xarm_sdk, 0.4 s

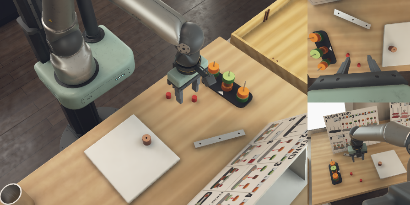R 459 157 945, 0 0 -100, 0 -100 0, 52. Camera 905 -278 1781, -48 33 -81, 65 76 -7
arm.set_servo_cartesian([459.2, 156.7, 944.8, -179.9, 0.0, 0.2])
arm.set_gripper_position(404)

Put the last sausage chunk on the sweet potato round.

arm.set_servo_cartesian([453.5, 58.4, 937.9, -180.0, 0.0, 0.1])
